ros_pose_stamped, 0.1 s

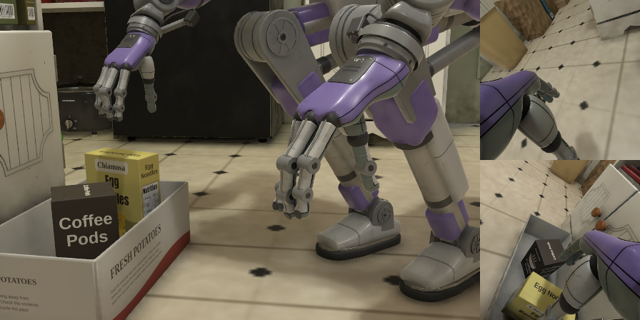R 348 -324 278, -1 0 -100, 89 46 -1, 89, tips 15 -5 125, 21 99 126, 4 98 125, -13 99 121. L 380 220 254, 0 0 -100, -100 0 0, 96, tips 15 12 123, 21 -106 124, 4 -106 125, -13 -107 122. Camera 764 622 413, -55 -81 -22, -82 57 -2
right_pose: {position: {x: 0.3482, y: -0.3243, z: 0.2782}, orientation: {x: -0.519, y: -0.855, z: 0.003, w: 0.002}}
right_gripper: {position: 0.0886}
right_thumb: {thumb_x: 0.0149, thumb_y: -0.0052, thumb_z: 0.1245}
right_index: {index_x: 0.0213, index_y: 0.0987, index_z: 0.1256}
right_middle: {middle_x: 0.0042, middle_y: 0.0979, middle_z: 0.1251}
right_ring: {ring_x: -0.0127, ring_y: 0.0991, ring_z: 0.1214}
left_pose: {position: {x: 0.3804, y: 0.2200, z: 0.2537}, orientation: {x: -0.707, y: 0.707, z: 0.000, w: 0.001}}
left_gripper: {position: 0.0960}
left_thumb: {thumb_x: 0.0150, thumb_y: 0.0120, thumb_z: 0.1231}
left_index: {index_x: 0.0211, index_y: -0.1057, index_z: 0.1242}
left_middle: {middle_x: 0.0040, middle_y: -0.1062, middle_z: 0.1253}
left_ring: {ring_x: -0.0125, ring_y: -0.1069, ring_z: 0.1215}

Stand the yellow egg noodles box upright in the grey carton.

right_pose: {position: {x: 0.3485, y: -0.3229, z: 0.2773}, orientation: {x: -0.519, y: -0.855, z: 0.003, w: 0.002}}
right_thumb: {thumb_x: 0.0149, thumb_y: -0.0051, thumb_z: 0.1246}
right_index: {index_x: 0.0213, index_y: 0.0988, index_z: 0.1255}
right_middle: {middle_x: 0.0042, middle_y: 0.0988, middle_z: 0.1259}
right_ring: {ring_x: -0.0126, ring_y: 0.0993, ring_z: 0.1211}
left_pose: {position: {x: 0.3805, y: 0.2200, z: 0.2537}, orientation: {x: -0.707, y: 0.707, z: 0.000, w: 0.001}}
